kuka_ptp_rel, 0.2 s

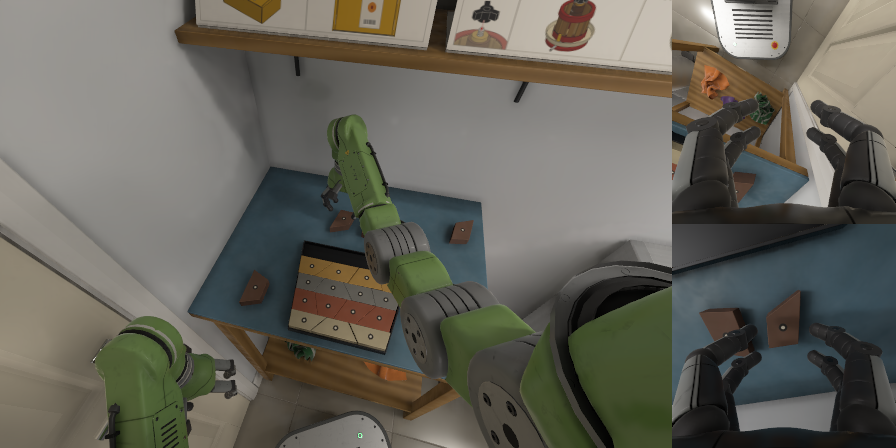R joints 1 41 16 48 133 130 83, 657 -206 70, 0 0 -100, 65 76 0, 57, tips 18 -37 147, 18 36 146, -18 37 147, -18 -36 146. L joints -1 -56 59 114 109 160 21, 276 191 69, 0 0 -100, 0 100 0, 58, tips 19 37 146, 18 -37 147, -18 -36 146, -18 37 147. Torso joints 790. Base. Camera 105 -21 730, 59 -17 -79, -28 -96 0

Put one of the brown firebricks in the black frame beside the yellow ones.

R: PTP_REL {A1 0.04, A2 -0.06, A3 -0.25, A4 0.08, A5 0.29, A6 -0.43, A7 0.24}
R: GRIP(57.2)
L: PTP_REL {A1 -0.04, A2 -0.06, A3 -0.04, A4 0.12, A5 0.00, A6 0.00, A7 0.04}
L: GRIP(58.1)
